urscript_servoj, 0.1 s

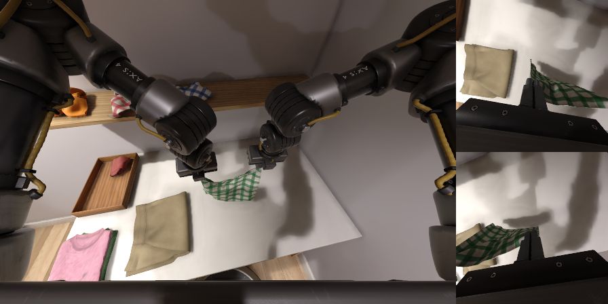R joints 113 16 -112 128 -68 -9 13, 465 -114 1086, 30 4 -95, 12 -99 -1, 2. L joints 118 4 -115 131 -68 -5 46, 426 96 1084, 30 7 -95, 22 -98 0, 2. Torso joints 833. Base. Head 0 48. Camera 129 0 1528, 67 0 -74, 0 -100 0
servoj([1.9783, 0.2763, -1.9549, 2.2281, -1.1844, -0.1507, 0.2195]) # right
rq_move(251) # right
servoj([2.0666, 0.0622, -2.0136, 2.2878, -1.1786, -0.0871, 0.7991]) # left
rq_move(251) # left
set_torso([0.833])
set_base([0.000, 0.000, 0.0000])
set_head([-0.0010, 0.8367])

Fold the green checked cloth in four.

servoj([1.9763, 0.2867, -1.9579, 2.2364, -1.1847, -0.1562, 0.2155]) # right
rq_move(249) # right
servoj([2.0649, 0.0660, -2.0160, 2.2987, -1.1798, -0.0933, 0.8053]) # left
rq_move(248) # left
set_base([0.000, 0.000, 0.0002])
set_head([-0.0031, 0.8375])
